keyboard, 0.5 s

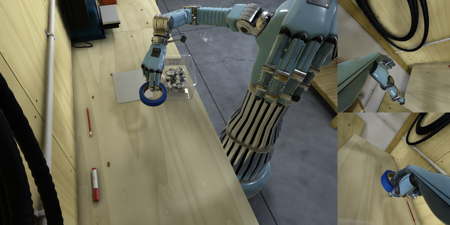R -41 736 736, -1 100 -1, -25 -1 -97, 10, tips 16 74 126, 25 101 128, 7 100 127, -10 65 57, -22 63 51. L 203 309 346, 0 100 0, 50 0 87, 108, tips 16 -23 126, 25 -155 127, 6 -155 127, -11 -156 122, -28 -156 103. Camera 1827, 1 78 62, 100 -1 0

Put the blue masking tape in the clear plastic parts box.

R> d43 f16 w110 q7 x10
